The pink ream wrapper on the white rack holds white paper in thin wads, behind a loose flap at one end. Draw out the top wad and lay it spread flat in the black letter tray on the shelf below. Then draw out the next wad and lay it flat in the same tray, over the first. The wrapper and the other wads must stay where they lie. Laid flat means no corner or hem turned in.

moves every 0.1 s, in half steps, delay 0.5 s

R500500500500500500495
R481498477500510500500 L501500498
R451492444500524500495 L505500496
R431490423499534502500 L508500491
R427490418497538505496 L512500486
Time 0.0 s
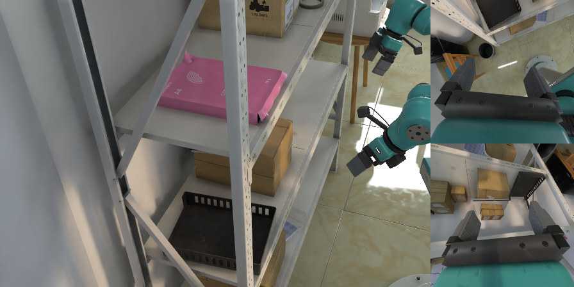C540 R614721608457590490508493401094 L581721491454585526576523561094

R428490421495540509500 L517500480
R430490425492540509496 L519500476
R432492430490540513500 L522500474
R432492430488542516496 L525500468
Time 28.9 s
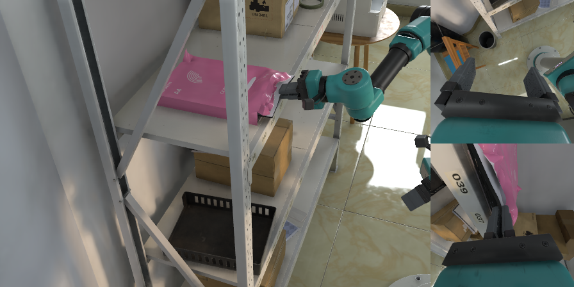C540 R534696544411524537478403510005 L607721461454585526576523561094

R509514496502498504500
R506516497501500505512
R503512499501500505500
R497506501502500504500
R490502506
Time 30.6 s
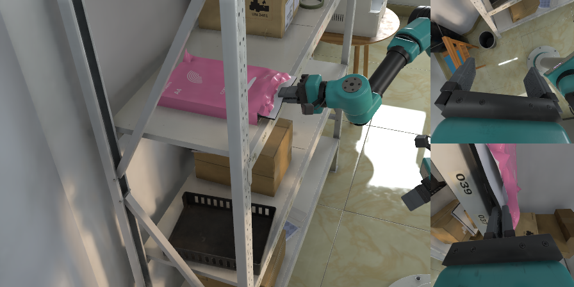C540 R533699544410520538481402508005 L607721461454585526576523561094

R546462480
R561452475498500499500
R562452473498500496500
R568446470499500495500
R571444469497500494500
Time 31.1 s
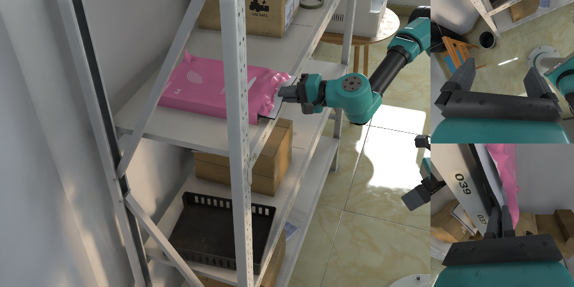C540 R533699544410521538481402508005 L607721461454585526576523561094

R566440474494500490500
R561432475495500485500
R552426477492500482500
R544424479490502478500
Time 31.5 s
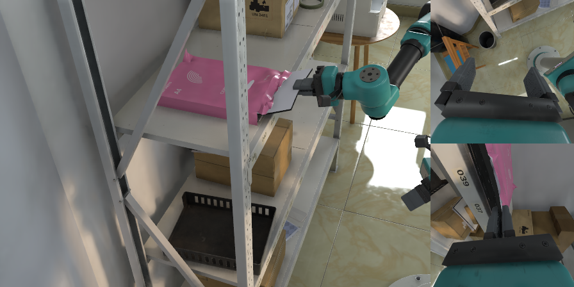C540 R545690539410522538480402509005 L607721461454585526576523561094

R531430486489502475500
R521446491489500475500
R515484495489498475500
R509528496491498476500
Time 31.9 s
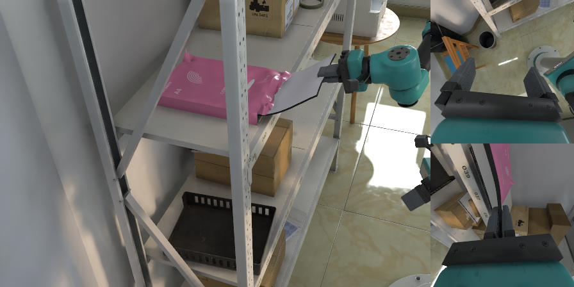C540 R559677533412530537472405511005 L607721461454585526576523561094

R505570496493498480500
R504596498494496483500
R501608498495496485500
R499608497494496490500
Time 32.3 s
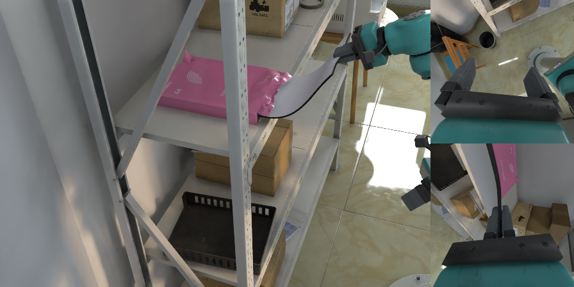C540 R567662530419549533455413519005 L607721461454585526576523561094

R493608492498496496500
R488604489500496500500
R485604487501496503500
R484600488501496505500
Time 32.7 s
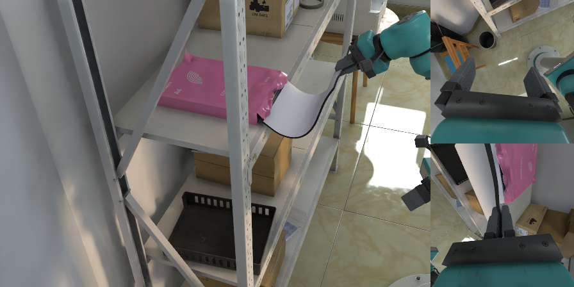C540 R568675529427562529442421522005 L607721461454585526576523561094

R481602489503496506500
R478596490504496509500
R473592491504496514500
R469584494506496517500
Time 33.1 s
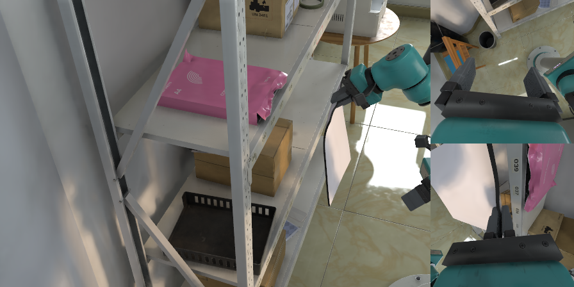C540 R567699527428565526439424522005 L607721461454585526576523561094

R468580495507496520500
R465578496506498522500
R464578495508498523500
R465574496508496523500
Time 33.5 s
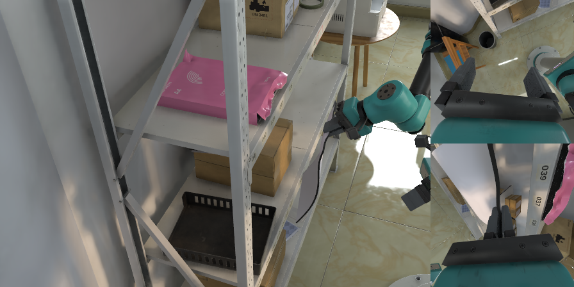C540 R562720525424560526443420519005 L607721461454585526576523561094

R480544498
R493514500
hold
R500498500501500503500
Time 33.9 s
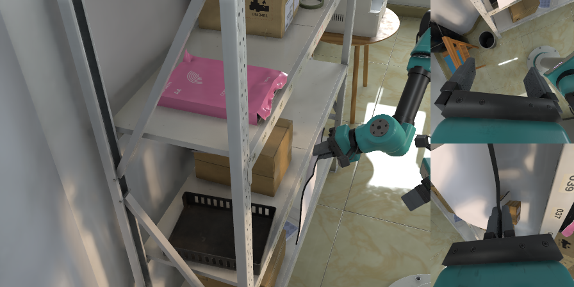C540 R555738524416548526455412515005 L607721461454585526576523561094

hold
hold
hold
hold
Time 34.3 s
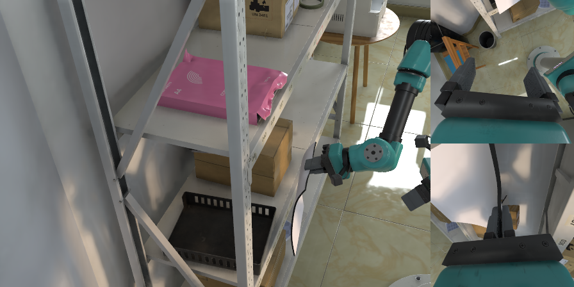C540 R550748523411538526463408511005 L607721461454585526576523561094

hold
hold
hold
hold
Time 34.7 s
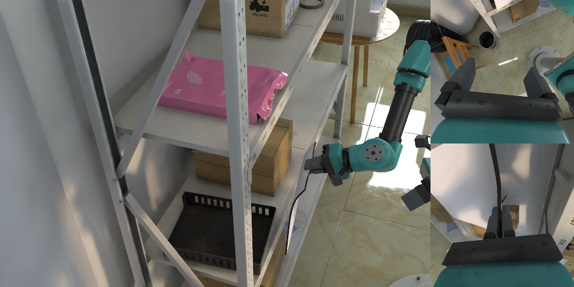C540 R550748523411538526464407511005 L607721461454585526576523561094

hold
hold
hold
hold
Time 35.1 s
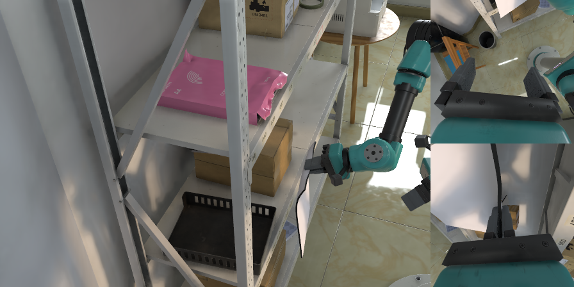C540 R550748523411538526464407511005 L607721461454585526576523561094

hold
hold
hold
hold
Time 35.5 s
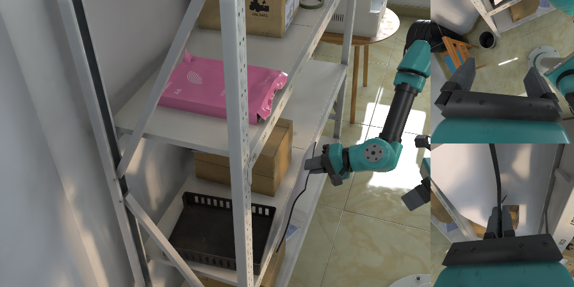C540 R550748523411538526464407511005 L607721461454585526576523561094

hold
hold
hold
hold
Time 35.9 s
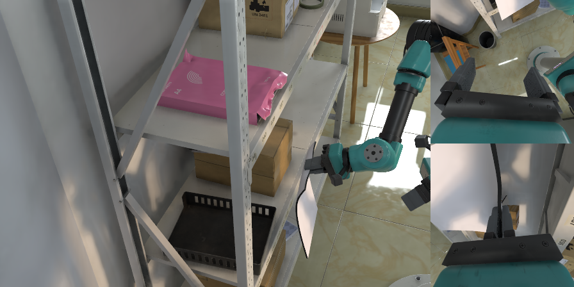C540 R550748523411538526464407511005 L607721461454585526576523561094

hold
hold
hold
hold
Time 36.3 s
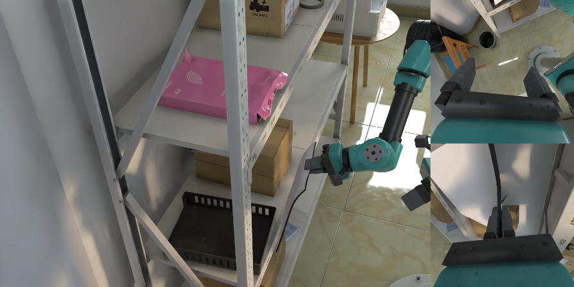C540 R550748523411538526464407511005 L607721461454585526576523561094

hold
hold
hold
hold
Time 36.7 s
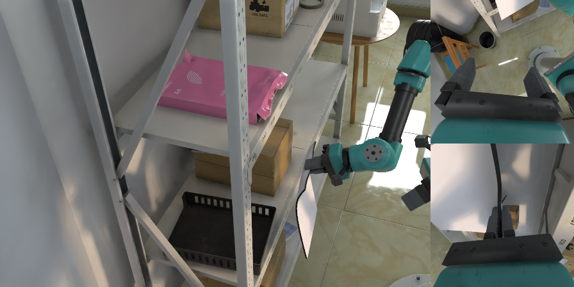C540 R550748523411538526464407511005 L607721461454585526576523561094

hold
hold
hold
hold
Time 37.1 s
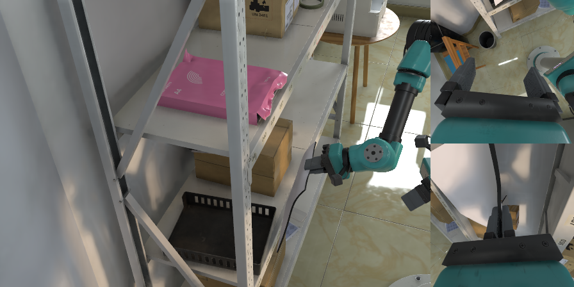C540 R550748523411538526464407511005 L607721461454585526576523561094

hold
hold
hold
hold
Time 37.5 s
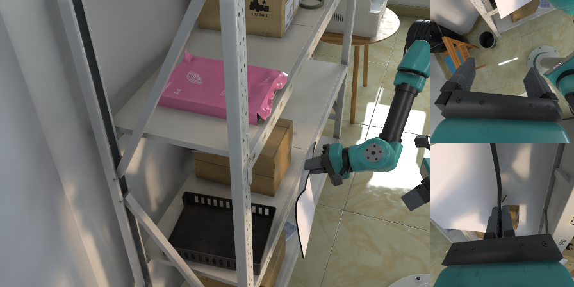C540 R550748523411538526464407511005 L607721461454585526576523561094

hold
hold
hold
hold
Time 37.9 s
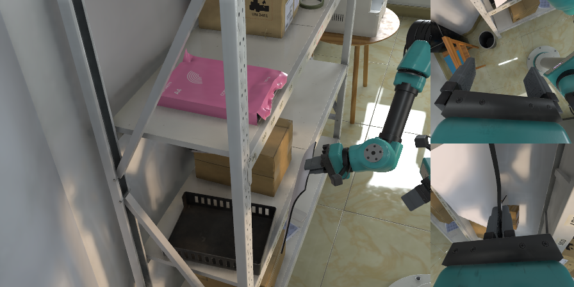C540 R550748523411538526464407511005 L607721461454585526576523561094

hold
hold
hold
hold
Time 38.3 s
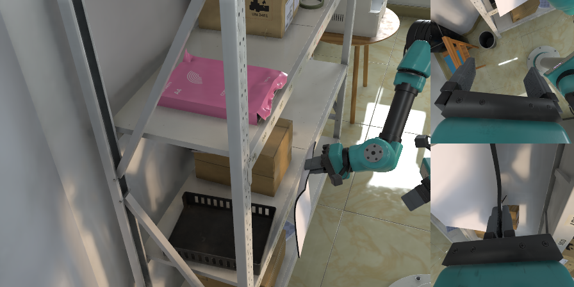C540 R550748523411538526464407511005 L607721461454585526576523561094

hold
hold
hold
hold
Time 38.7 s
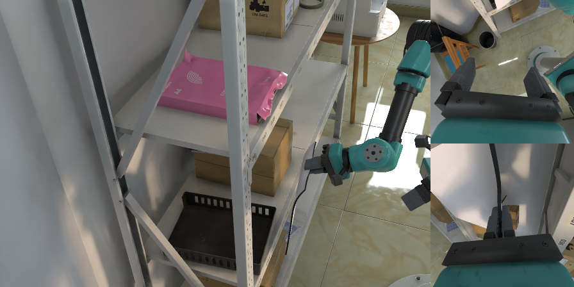C540 R550748523411538526464407511005 L607721461454585526576523561094

hold
hold
hold
hold
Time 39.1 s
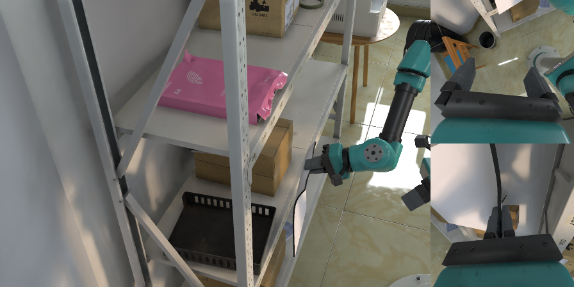C540 R550748523411538526464407511005 L607721461454585526576523561094

hold
hold
hold
hold
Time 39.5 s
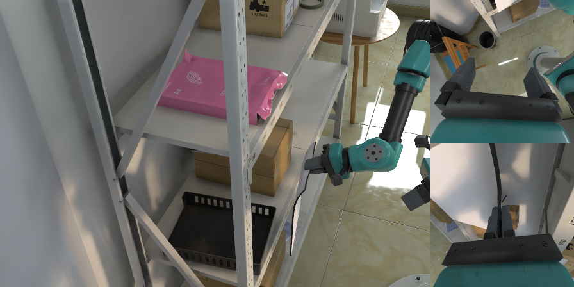C540 R550748523411538526464407511005 L607721461454585526576523561094

hold
hold
hold
hold
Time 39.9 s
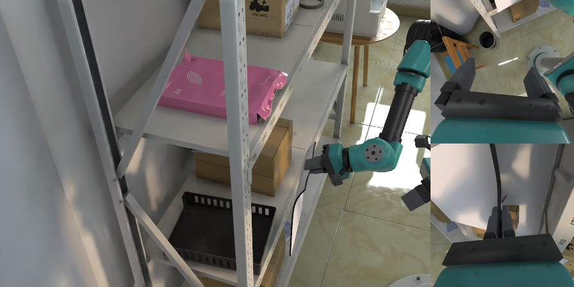C540 R550748523411538526464407511005 L607721461454585526576523561094

hold
hold
hold
hold
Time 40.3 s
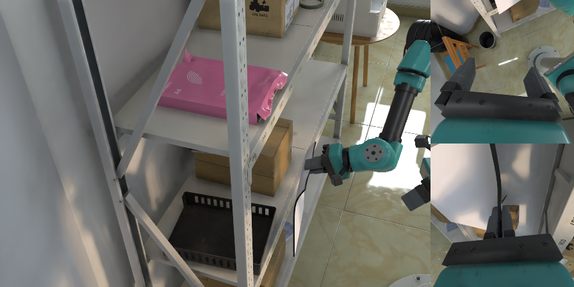C540 R550748523411538526464407511005 L607721461454585526576523561094

hold
hold
hold
hold
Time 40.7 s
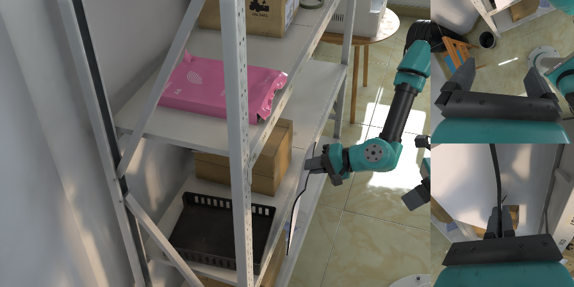C540 R550748523411538526464407511005 L607721461454585526576523561094

hold
hold
hold
hold
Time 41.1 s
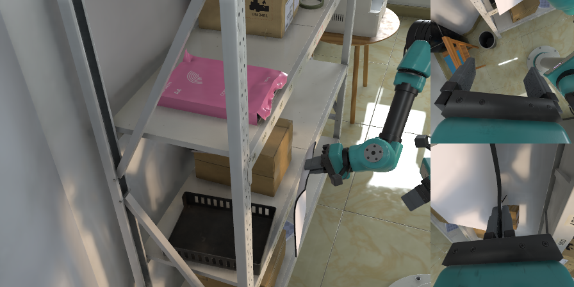C540 R550748523411538526464407511005 L607721461454585526576523561094

hold
hold
hold
hold
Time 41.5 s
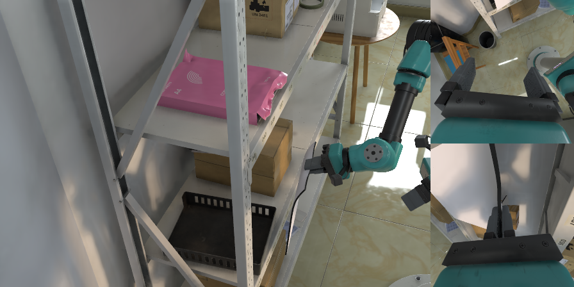C540 R550748523411538526464407511005 L607721461454585526576523561094

hold
hold
hold
hold
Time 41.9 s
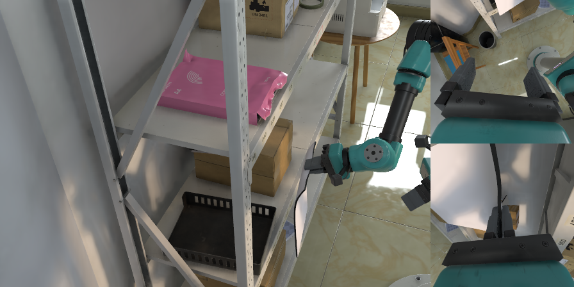C540 R550748523411538526464407511005 L607721461454585526576523561094

hold
hold
hold
hold
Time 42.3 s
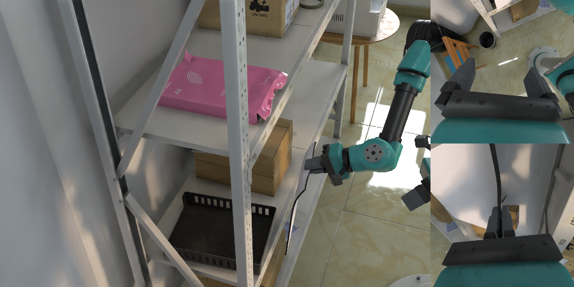C540 R550748523411538526464407511005 L607721461454585526576523561094

hold
hold
hold
hold
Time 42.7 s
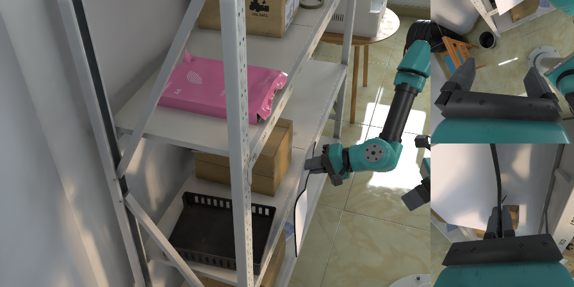C540 R550748523411538526464407511005 L607721461454585526576523561094

hold
hold
hold
hold
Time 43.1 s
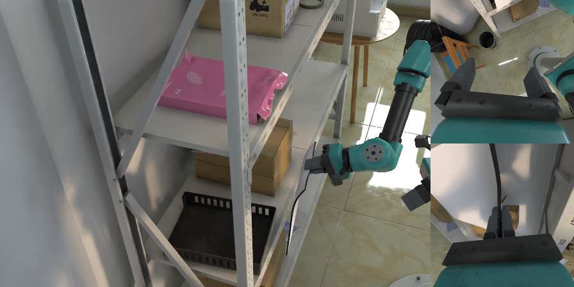C540 R550748523411538526464407511005 L607721461454585526576523561094

hold
hold
hold
hold
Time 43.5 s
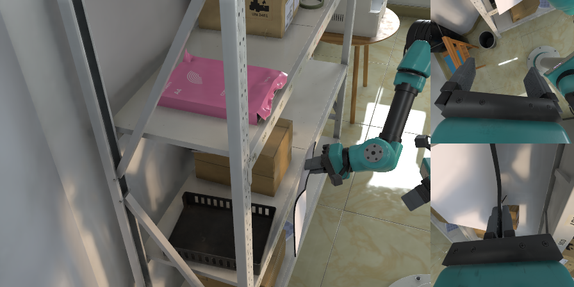C540 R550748523411538526464407511005 L607721461454585526576523561094

hold
hold
hold
hold
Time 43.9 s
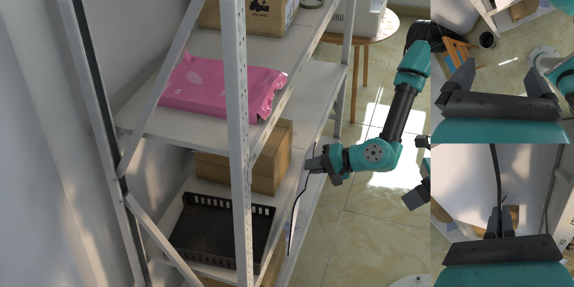C540 R550748523411538526464407511005 L607721461454585526576523561094

R459502511501500505500
R420506523502500508500
R402508526502500508500
R405504524504498509500
